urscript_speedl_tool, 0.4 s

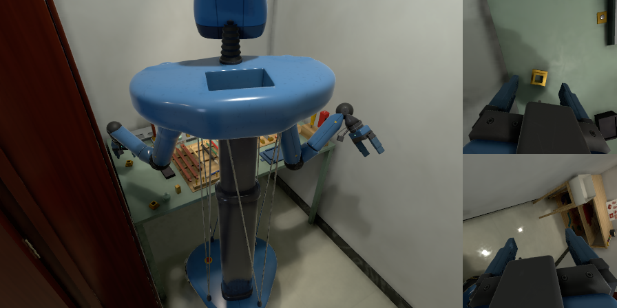R 629 760 991, 55 64 -53, 14 -70 -70, 94. L -612 975 1257, -3 97 25, 99 0 13, 79. Base. Camera 1851, -1 61 79, 100 1 0

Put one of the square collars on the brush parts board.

speedl(in_tool([0.000, 0.000, 0.000, 0.00, 0.00, 0.00]), a=5) # right
rq_move(0) # right
speedl(in_tool([-0.001, -0.001, 0.015, 0.00, 0.00, 0.00]), a=5) # left
rq_move(115) # left
set_base([0.000, 0.000, 0.000])
